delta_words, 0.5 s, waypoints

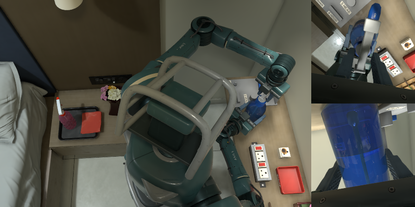R 397 1224 557, 77 20 60, -62 0 79, 74. L 393 1073 553, 0 100 -1, 65 -1 -76, 32. Base. Camera 2110, -3 90 44, 100 3 0

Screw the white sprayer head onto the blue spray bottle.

R down 1 tipaway 0 close 6 L right 1 up 20 away 1 ccw 8 B500500500
